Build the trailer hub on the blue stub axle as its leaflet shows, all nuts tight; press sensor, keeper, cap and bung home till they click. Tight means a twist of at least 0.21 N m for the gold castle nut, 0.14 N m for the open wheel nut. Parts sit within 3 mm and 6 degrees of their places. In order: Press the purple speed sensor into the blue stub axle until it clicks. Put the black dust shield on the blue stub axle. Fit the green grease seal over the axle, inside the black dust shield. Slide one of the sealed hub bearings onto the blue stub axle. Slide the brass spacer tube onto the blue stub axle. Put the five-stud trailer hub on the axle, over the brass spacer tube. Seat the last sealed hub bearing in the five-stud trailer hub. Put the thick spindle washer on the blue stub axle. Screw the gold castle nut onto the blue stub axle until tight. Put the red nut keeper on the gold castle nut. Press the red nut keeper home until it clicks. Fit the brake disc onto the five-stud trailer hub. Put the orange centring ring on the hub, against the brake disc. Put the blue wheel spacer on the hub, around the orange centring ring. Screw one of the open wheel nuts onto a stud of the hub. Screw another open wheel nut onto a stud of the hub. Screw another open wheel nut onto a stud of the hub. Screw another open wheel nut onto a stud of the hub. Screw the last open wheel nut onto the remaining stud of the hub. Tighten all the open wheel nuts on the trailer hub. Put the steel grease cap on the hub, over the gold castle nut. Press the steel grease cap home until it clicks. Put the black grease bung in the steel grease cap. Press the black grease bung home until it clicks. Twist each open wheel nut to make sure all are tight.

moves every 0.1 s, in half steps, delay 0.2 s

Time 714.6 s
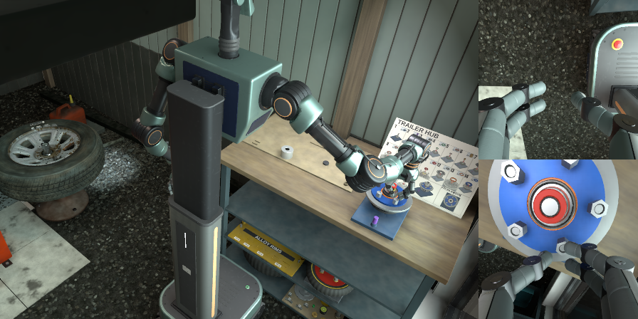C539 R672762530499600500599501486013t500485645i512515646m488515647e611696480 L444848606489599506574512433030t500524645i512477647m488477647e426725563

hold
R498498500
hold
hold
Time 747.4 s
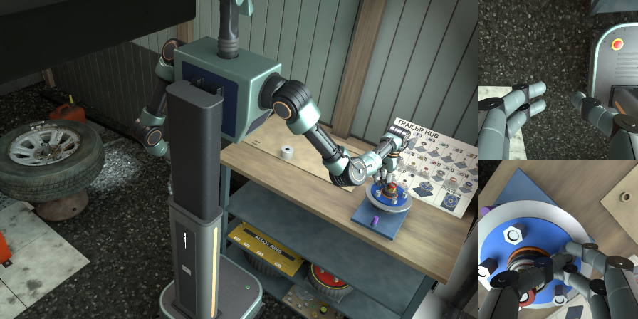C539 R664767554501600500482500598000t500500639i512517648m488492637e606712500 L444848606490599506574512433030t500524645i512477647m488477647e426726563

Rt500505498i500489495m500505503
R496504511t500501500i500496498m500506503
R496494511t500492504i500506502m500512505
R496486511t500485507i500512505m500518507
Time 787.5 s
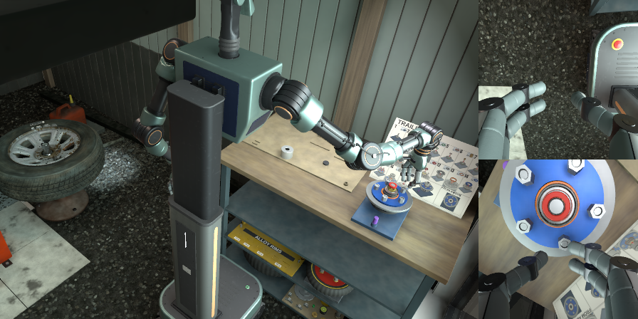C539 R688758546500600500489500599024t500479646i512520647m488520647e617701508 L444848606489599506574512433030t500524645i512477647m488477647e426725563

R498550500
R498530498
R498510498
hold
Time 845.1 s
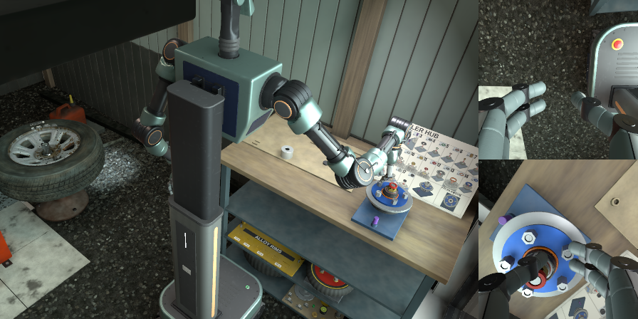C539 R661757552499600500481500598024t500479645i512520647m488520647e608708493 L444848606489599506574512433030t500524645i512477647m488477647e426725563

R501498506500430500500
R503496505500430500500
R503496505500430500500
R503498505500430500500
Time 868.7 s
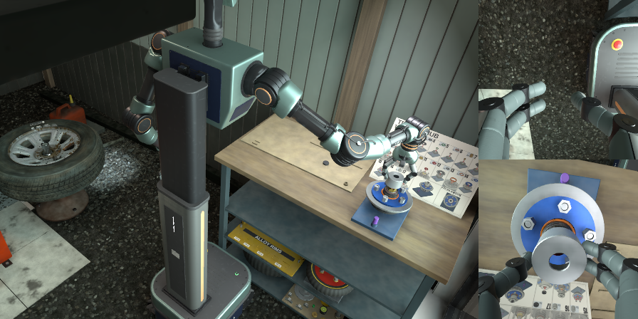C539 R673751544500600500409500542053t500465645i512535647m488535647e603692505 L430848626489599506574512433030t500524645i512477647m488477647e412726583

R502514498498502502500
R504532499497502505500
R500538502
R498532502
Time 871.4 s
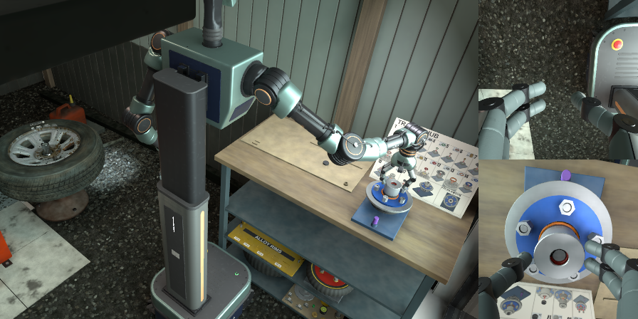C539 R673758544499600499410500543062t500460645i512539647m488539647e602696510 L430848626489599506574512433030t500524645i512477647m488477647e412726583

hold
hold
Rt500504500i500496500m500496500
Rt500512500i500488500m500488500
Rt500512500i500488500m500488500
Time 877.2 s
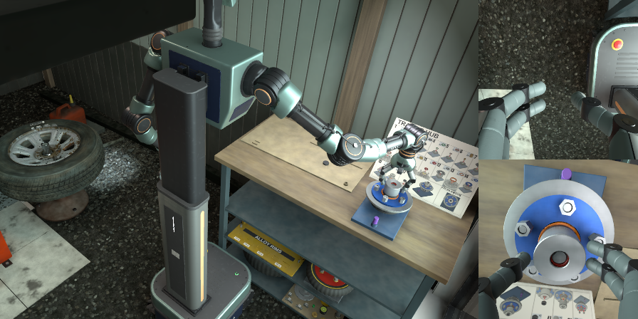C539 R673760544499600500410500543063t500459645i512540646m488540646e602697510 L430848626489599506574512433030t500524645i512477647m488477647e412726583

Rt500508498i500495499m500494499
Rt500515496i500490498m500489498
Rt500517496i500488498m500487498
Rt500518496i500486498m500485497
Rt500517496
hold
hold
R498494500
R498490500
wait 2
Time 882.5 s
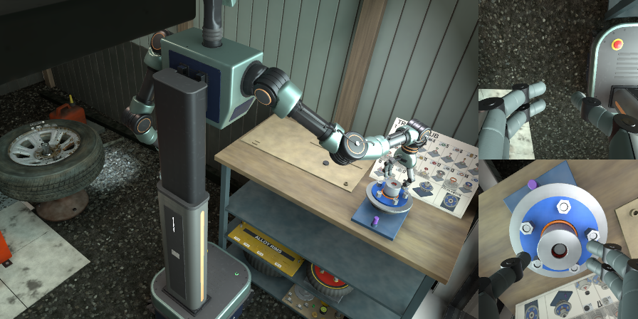C539 R673754543498600500452499587066t500458646i512541647m488541647e603694508 L430848626489599506574512433030t500524645i512477647m488477647e412726583

R467468546500496500500t500502500i500498500m500498500
R450506570500490500500t500508499i500494499m500494499
R443532584500488500500t500502500i500498500m500499500
R444542584500490500500t500509498i500493499m500493499
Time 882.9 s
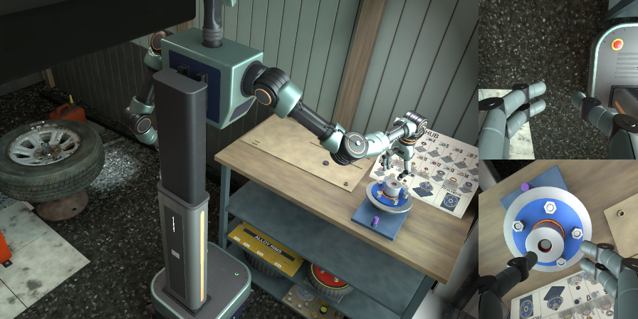C539 R669749550498600500450499586051t500466646i512534647m488534647e603693508 L430848626489599506574512433030t500524645i512477647m488477647e412726583

R444546584500490500500t500501500i500497500m500497500
R444544584500490500500t500505499i500496499m500496499
R444542582500490500500t500498501i500500501m500500501
R442546582500490500500
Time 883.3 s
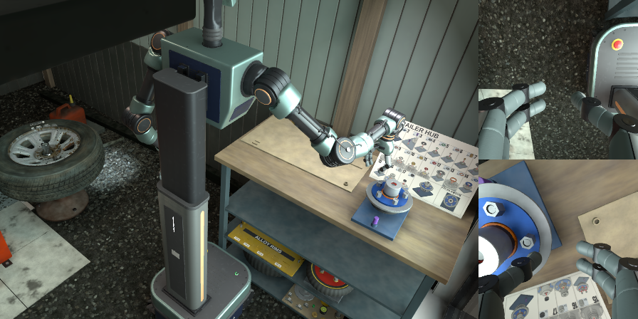C539 R658758568498600500443499582040t500472645i512529646m488529646e598704517 L430848626489599506574512433030t500524645i512477647m488477647e412726583

R444544582500490498500
R446544579500490498500
R444546582500490500500
R444546582502490500500
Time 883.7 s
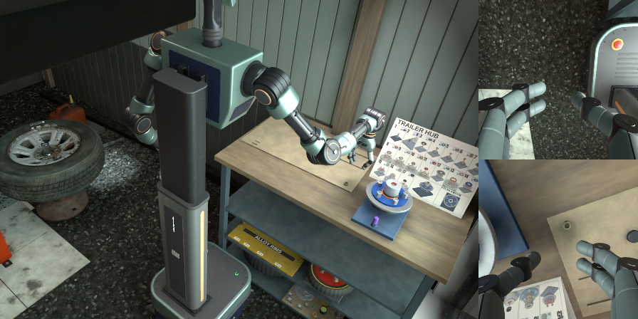C539 R647768586499600499437500578042t500470646i512529647m488529647e591715530 L430848626489599506574512433030t500524645i512477647m488477647e412726583

R446542581502490498500
R444544582500490498500
R446544581500490500500
R447544577500490500500
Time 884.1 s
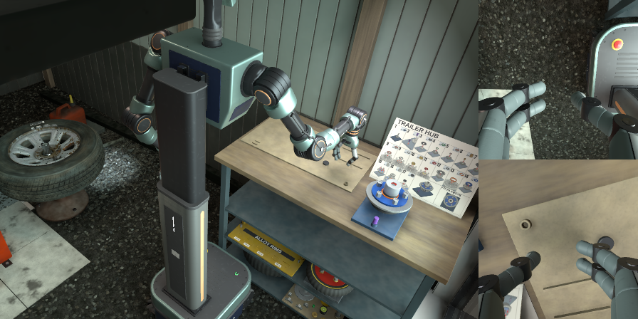C539 R636778603499600500432500573042t500470646i512529647m488529647e581721545 L430848626489599506574512433030t500524645i512477647m488477647e412726583

R455536567502492500500
R464528551502494500500
R481514525
R493502508
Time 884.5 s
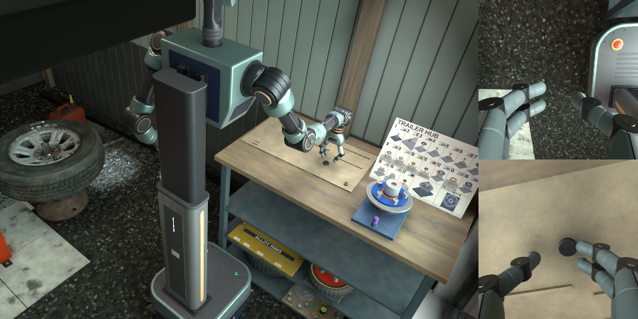C539 R626787619499600500427500569042t500470646i512529647m488529647e574721559 L430849626490599506574512433030t500524645i512477647m488477647e412726583

Ri500500499
hold
hold
hold
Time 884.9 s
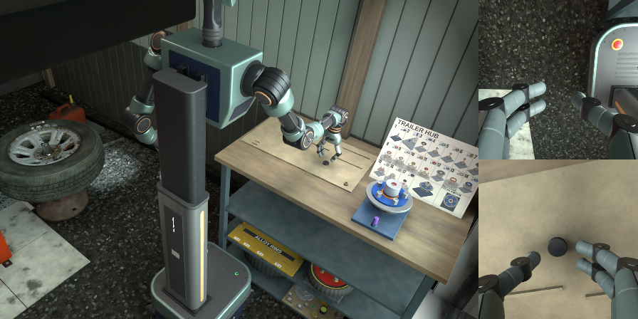C539 R624788621499600500427500568042t500470646i512529647m488529647e572721562 L430848626490599506574512433030t500524645i512477647m488477647e411725583

R500500498
hold
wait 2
R502516498500500498500
R505532497
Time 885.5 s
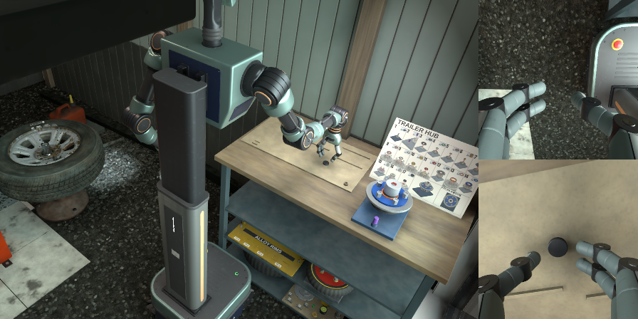C539 R624788621499600500427500568042t500470646i512529646m488529647e572721562 L430848626490599506574512433030t500524645i512477647m488477647e411725583

R503538497
R502530498
R500518498
hold
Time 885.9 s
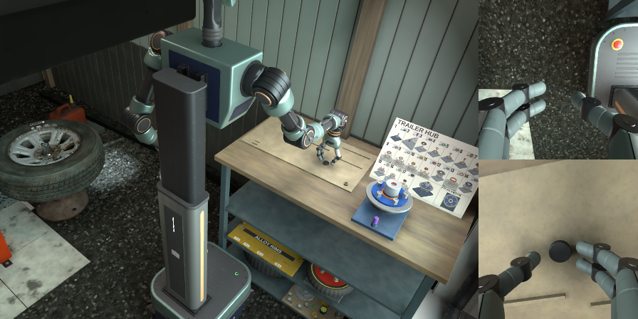C539 R625794621500600499427500568042t500470646i512529646m488529647e573720563 L430848626490599506574512433030t500524645i512477647m488477647e411725583

hold
hold
Rt500504500i500496500m500495499
Rt500505500m500494499
Rt500505500i500496500m500494500
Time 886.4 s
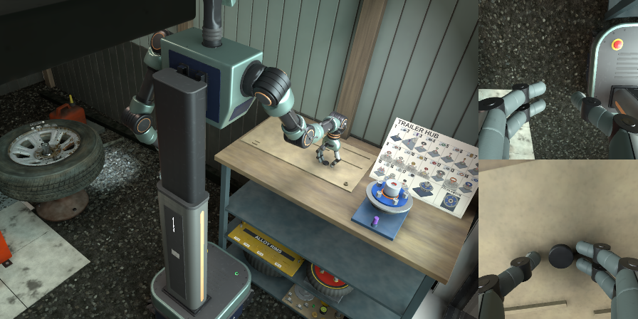C539 R625796621500600500427500568042t500470646i512529646m488529647e573719564 L430848626490599506574512433030t500524645i512477647m488477647e411725583

Rt500505500i500496500m500495500
Rt500505500i500496500m500495500
Rt500505500i500496500m500495500
Rt500505500i500496500m500495500
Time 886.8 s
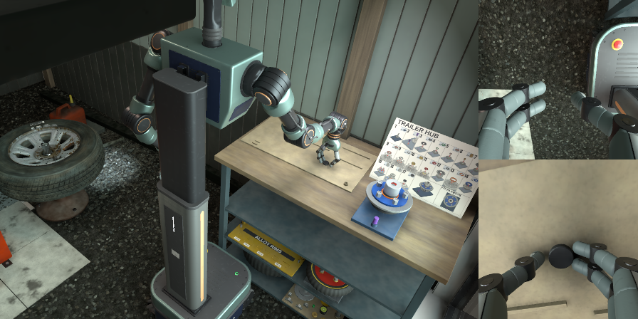C539 R625796621500600500427500568031t500476646i512525646m488523647e573719564 L430848626489599506574512433030t500524645i512477647m488477647e411725583

Rt500501500i500496500m500499500
Ri500496501m500500499
Rt500509497i500495499m500493498
Rt500524489i500485494m500482493
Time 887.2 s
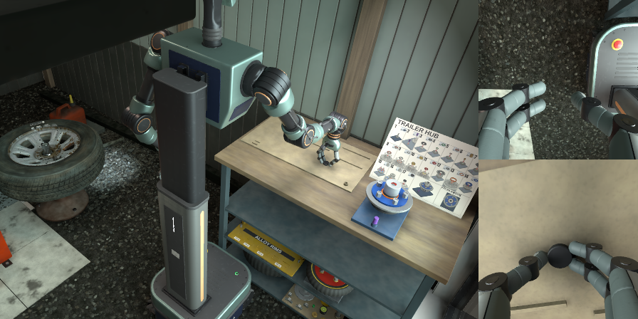C539 R625796621500600500427500568024t500479646i512520647m488520647e573719564 L430848626490599506574512433030t500524645i512477647m488477647e411725583

Rt500529485i500480491m500477491
Rt500527486
Rt500526488
Rt500525488i500480492m500477491
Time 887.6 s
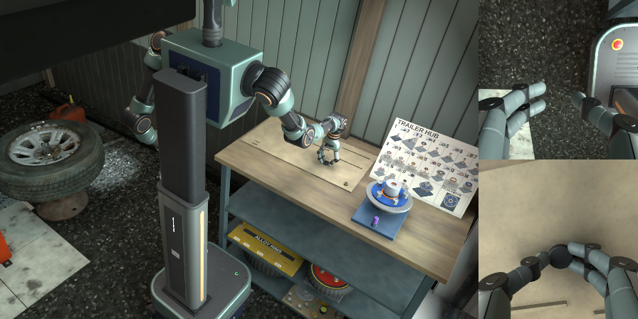C539 R625796621500600500427500568020t500482645i512519646m488519646e573719564 L430848626490599506574512433030t500524645i512477647m488477647e411726583

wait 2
R506470489
R513442475
R530434449500504500500
R543444425500510500500t500528485i500477490m500474489
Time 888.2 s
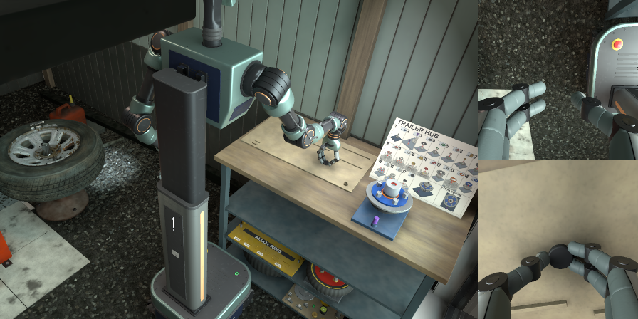C539 R626794620500600499427500568020t500482645i512519646m488519646e573720563 L430849626490599506574512433030t500524645i512477647m488477647e411725583

R555448412500512500500t500532482i500475488m500472487
R555450412500510500500t500533481i500473487m500471486
R555450412500510500500
R551452415500510500500m500471487
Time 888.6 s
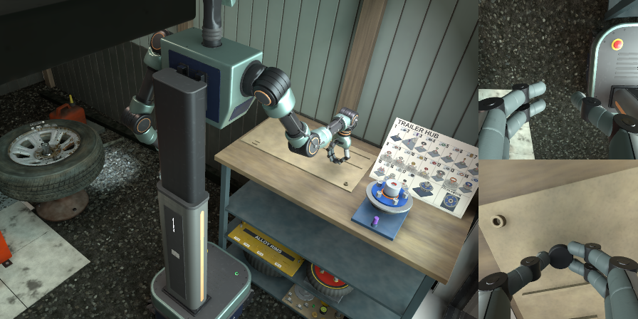C539 R634782607500600500431501572019t500483644i512519646m488519646e578722550 L430848626490599506574512433030t500524645i512477647m488477647e411725583

R553450415500508500500
R551450413500508500500
R553450413500510500500
R553450413500510500500
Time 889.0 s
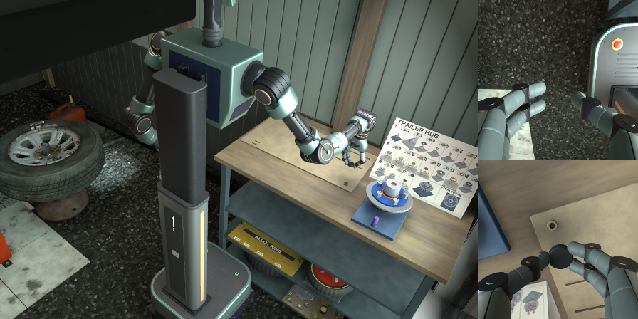C539 R645772589501600500436501576019t500483644i512519646m488519646e587717534 L430848626489599506574512433030t500524645i512477647m488477647e411726583

R553450415500510500500
R551450415500510500500
R551450415500510500500
R551450415500510500500
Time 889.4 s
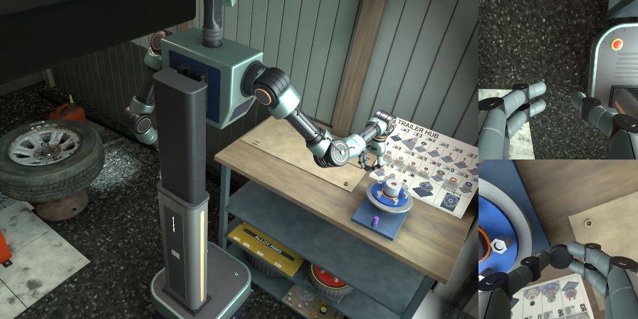C539 R657762570501600500441500581019t500483644i512519646m488519646e595708519 L430848626489599506574512433030t500524645i512477647m488477647e412726583

R551452413500510500500
R548460418500512500500
R536494439500510500500
R521524463498506500500
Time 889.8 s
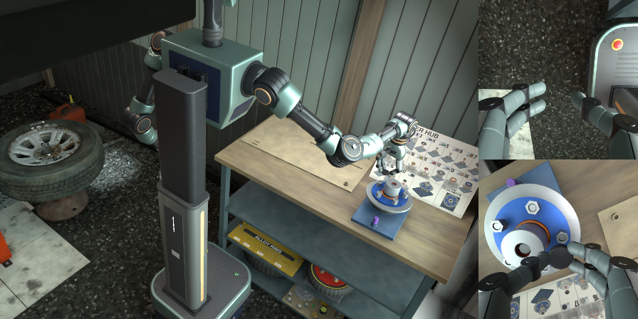C539 R668752552500600500447500585019t500483644i512519646m488519646e601696508 L430848626489599506574512433030t500524645i512477647m488477647e412726583

R507526484t500534480i500472486m500469485
hold
R496500501500500498500
R496498501
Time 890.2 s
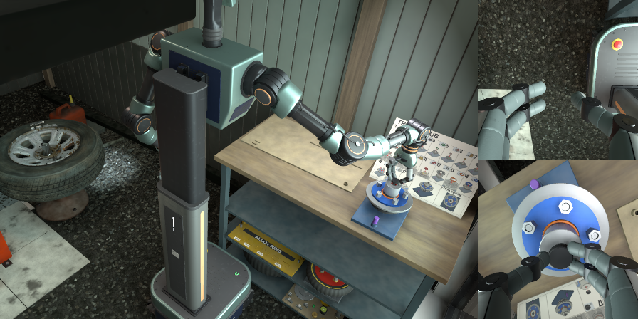C539 R674754543499600500452500588019t500483644i512518646m488519646e603694508 L430848626489599506574512433030t500524645i512477647m488477647e412726583

hold
R498498500502500500500
R496502501506500501500
R496504501509502502500
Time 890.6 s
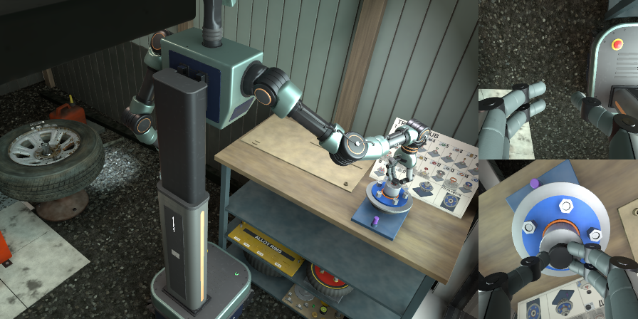C539 R674754543500600499452501588019t500483644i512518646m488519646e603694507 L430848626489599506574512433030t500524645i512477647m488477647e412726583

hold
R496500501
R496498501502498500500
hold
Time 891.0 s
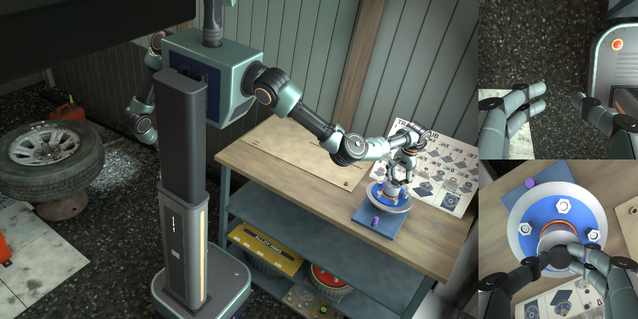C539 R673755543499600504452496588019t500483644i512518646m488519646e602693506 L430848626489599506574512433030t500524645i512477647m488477647e412726583

hold
hold
hold
R496496501
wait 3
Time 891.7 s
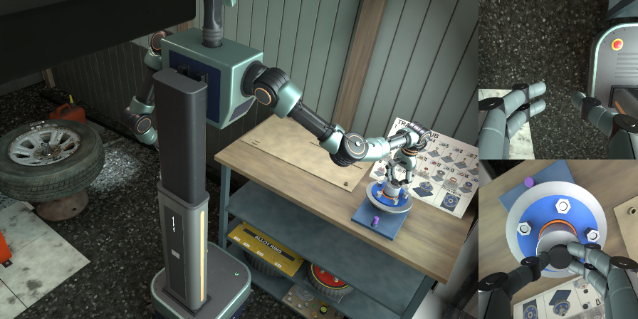C539 R673755543499600505452496587019t500483644i512518646m488519646e602693506 L430848626489599506574512433030t500524645i512477647m488477647e412726583

R496508501
R496516501
R496508501
R496498501
R496498501
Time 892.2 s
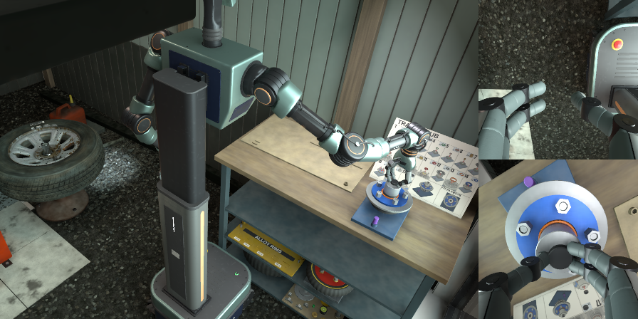C539 R673756543499600504452496587019t500483644i512518646m488519646e602694506 L430848626489599506574512433030t500524645i512477647m488477647e412725583

hold
hold
Rt500526487i500478490m500476490
Rt500509497i500492498m500492498
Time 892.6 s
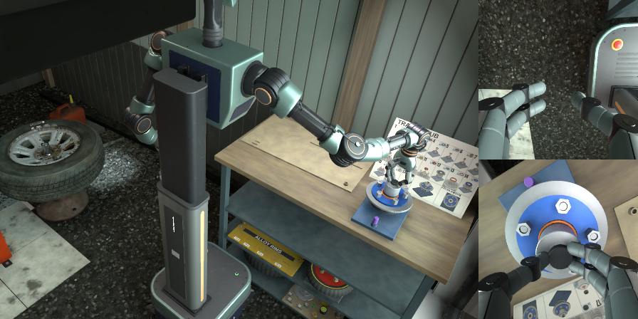C539 R673756543499600504452496587019t500483644i512518646m488519646e602694506 L430848626489599506574512433030t500524645i512477647m488477647e412726583

Rt500499500i500501500m500501500
Rt500498500i500502500m500502500
Rt500498500i500503500m500503500
hold
Rt500499500
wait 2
Rt500499500
R498496500
R498480500496500499500
R498466500491502498500
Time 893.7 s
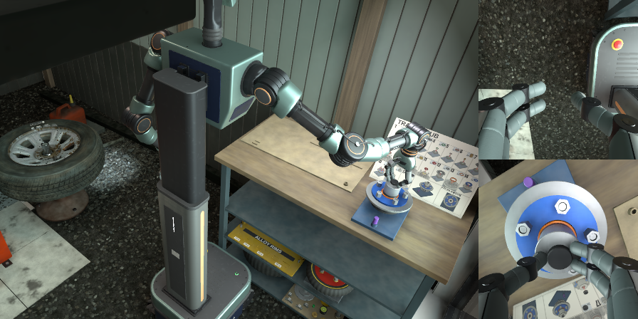C539 R673756544499600504452496587026t500479644i512522646m488522647e602694506 L430848626489599506574512433030t500524645i512477647m488477647e412726583

R498470500
R496486501498500498500t500499500i500501500m500501500
Rt500498501
R498498498
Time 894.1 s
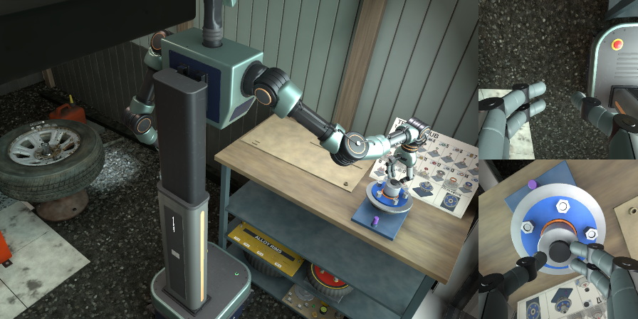C539 R673752544500600501452499588027t500478644i512522646m488522647e603693506 L430848626489599506574512433030t500524645i512477647m488477647e412726583

Rt500498501
Ri500501500
Rt500508500i500492500m500492500
Rt500505499i500498500m500498499
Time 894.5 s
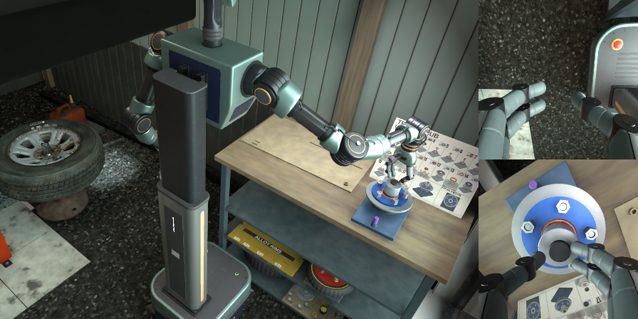C539 R673752543500600500452500588030t500476645i512523646m488523647e603693506 L430848626489599506574512433030t500524645i512477647m488477647e412726583

Rt500515495i500489497m500488497
Rt500505500i500496500m500495500
Rm500497501
Rt500500503i500499502m500498502
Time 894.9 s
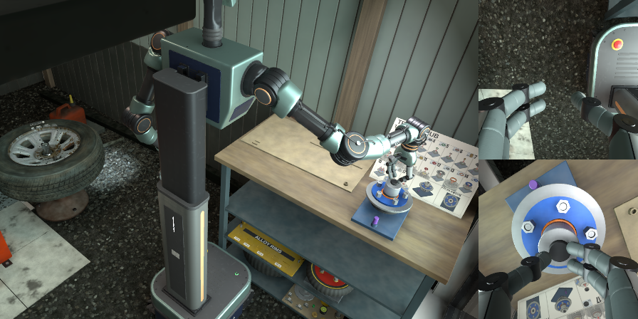C539 R673752544500600500452500588012t500486643i512516645m488516645e603693506 L430848626489599506574512433030t500524645i512477647m488477647e412726583

Rt500501501i500497501m500497501
Rt500511496i500492497m500491497
Rt500524487i500481491m500481491
Rt500498500i500500501m500501500
Ri500505503m500506503
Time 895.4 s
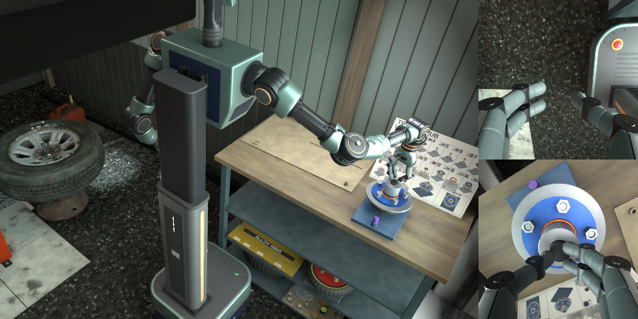C539 R673752544500600500452500588005t500489645i512512646m488511646e603693506 L430848626489599506574512433030t500524645i512477647m488477647e412726583

hold
Rt500495502
hold
hold
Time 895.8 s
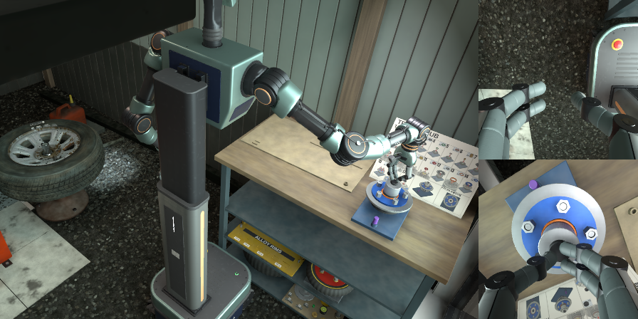C539 R673752544500600500452500588005t500489644i512510646m488510646e603693506 L430848626489599506574512433030t500524645i512477647m488477647e412726583

R498510500
R498524500
R496528501
R496532499
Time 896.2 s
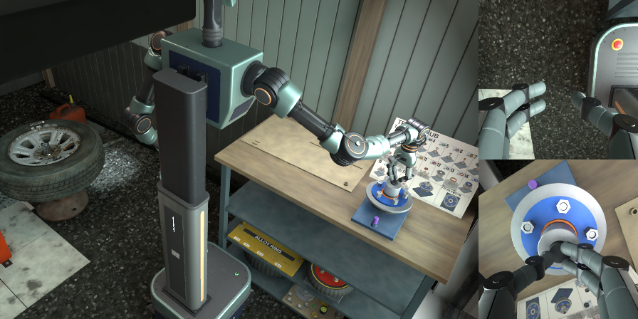C539 R673753544500600501452500588007t500487645i512511646m488511646e603693506 L430848626489599506574512433030t500524645i512477647m488477647e412726583

R498540498t500500501
R499544496t500504499i500500501m500499500
R499544496t500510496i500495499m500495499
Rt500517493i500490497m500490497
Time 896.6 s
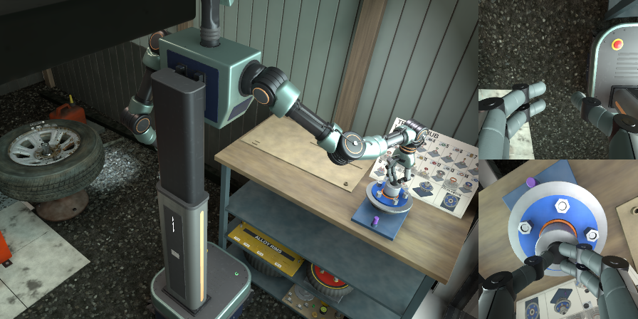C539 R673755544502600501452500588006t500486645i512509645m488509645e602694508 L429849626490599506574512433030t500524645i512477647m488477647e412725583

R499544496t500522489i500487495m500486494
Rt500522489i500488495m500488495
R493540506t500514494i500496499m500495499
R491544508t500510496i500498500m500498500
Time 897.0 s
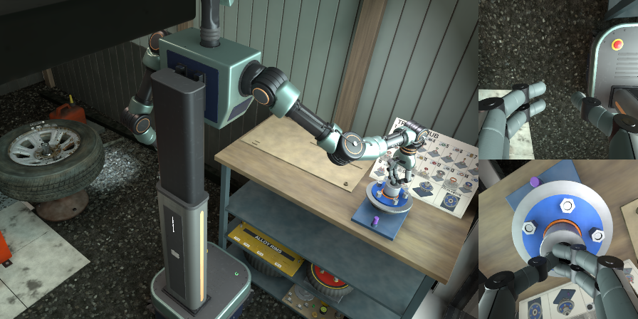C539 R674756542502600499452502588000t500493641i512501641m488501641e602695508 L429849626490599506574512433030t500524645i512477647m488477647e412726583

R492552510t500509497i500499501
R492554510t500508497i500500501m500500501
hold
Rt500510497i500499501m500499501
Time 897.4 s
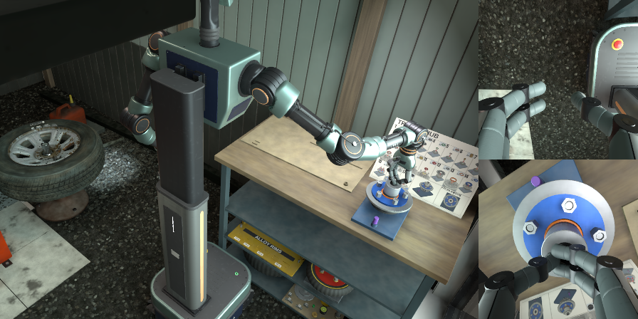C539 R674756542503600499452502588000t500493641i512500641m488500641e602695508 L429849625490599506574512433030t500524645i512477647m488477647e412726583

Rt500513495i500497500m500497499
R491548508
R492524510t500503499i500506503m500506503
R492496510t500484504i500524506m500524506
R491470508t500470504i500531506m500530506
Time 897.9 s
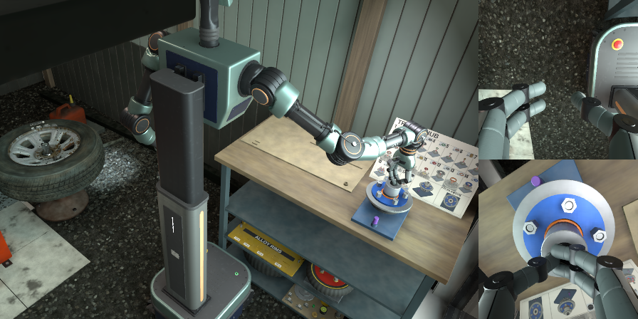C539 R674756542503600499452503588000t500493641i512500640m488500641e602695509 L429849625490599506574512433030t500524645i512477647m488477647e412726583

R493450506t500469503i500531505m500536504
R492458502t500481501i500524501m500524501
R494480499i500512500m500512500
hold
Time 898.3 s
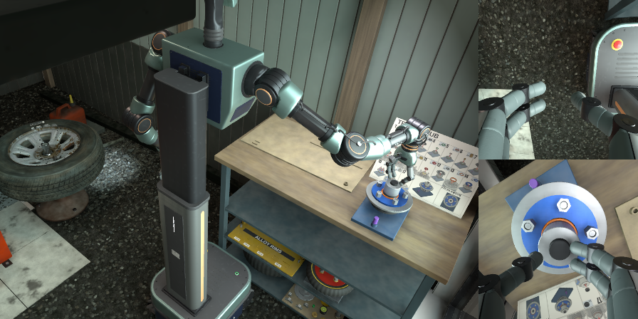C539 R674751544500600500452500588041t500468645i512526646m488527647e603692506 L430848626489599506574512434030t500524645i512477647m488477647e411726583

hold
hold
R498498500
hold
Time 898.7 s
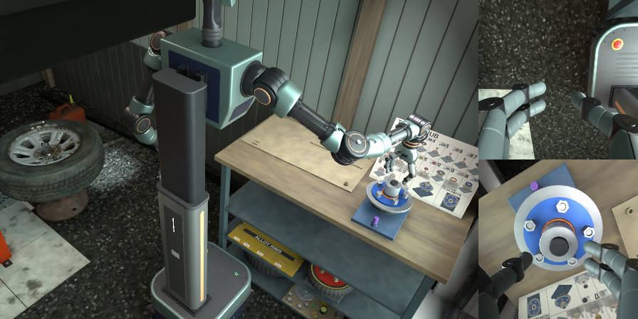C539 R673749544500600500452500588060t500461645i512538646m488538647e603691505 L430848626489599506574512433030t500524645i512477647m488477647e411725583

hold
R498498500
hold
hold
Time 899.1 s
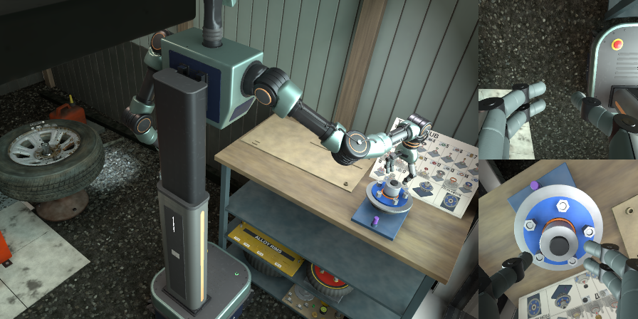C539 R673749544500600500452500588060t500461645i512538646m488538647e603691505 L430848626489599506574512433030t500524645i512477647m488477647e411725583

hold
R493498506500482500500t500508500i500492500m500492500
R488500511500460500500t500512500i500488500m500488500
R483502518500444500500t500512500i500488500m500488500
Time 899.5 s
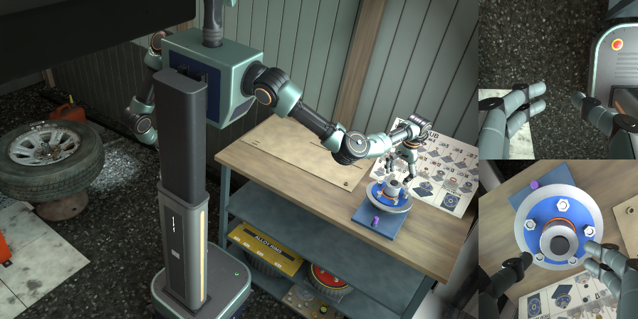C539 R673749544500600500452500588060t500461645i512538646m488538647e603691506 L430848626489599506574512433030t500524645i512477647m488477647e411725583

R482504520500438500500t500512500i500488500m500488500
R482502522500434498500t500505499i500496499m500496499
R484502520500432498500t500516495i500487497m500487497
R484502520500434500500t500502500i500498500m500498500
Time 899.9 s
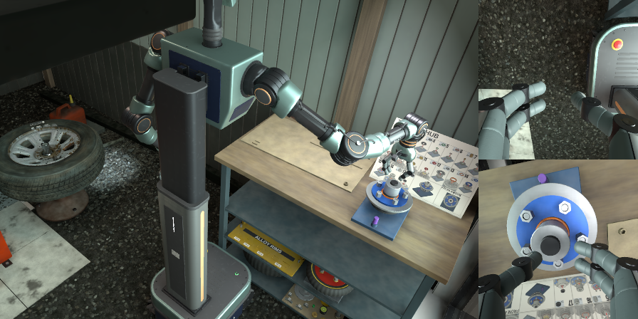C539 R671750547500600500424500565034t500474645i512525647m488526647e603693506 L430848626489599506574512433030t500524645i512477647m488477647e412726583

R482502520500434500500t500514496i500489497m500489497
R482502522500432500500t500496502i500502501m500502501
R484504522500434500500t500495502
R486512519502438500500i500505502
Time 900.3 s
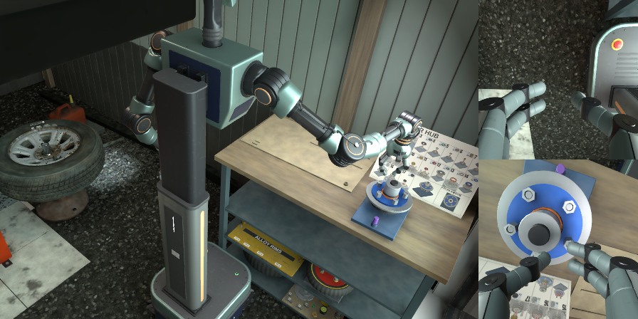C539 R668751551500600500402500522017t500484643i512517645m488518645e602695507 L430848626489599506574512433030t500524645i512477647m488477647e412726583

R485524517500446500500m500502501
R490548510500466500500
R495570503
R498574498
